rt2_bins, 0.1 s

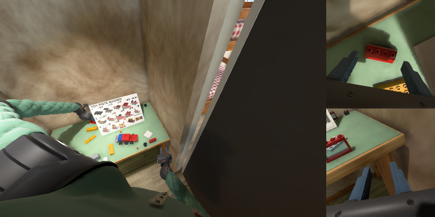R 504 210 -7, 82 47 -33, 48 -88 -5, 35. L 447 994 54, 17 3 -99, 18 -98 0, 80. Base. Head 25 45. Camera 130 44 912, 64 29 -71, 42 -91 0

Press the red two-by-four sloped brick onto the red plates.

0 128 128 128 128 128 128 175 128 128 128 128 128 128 70 128 128 128 128 128
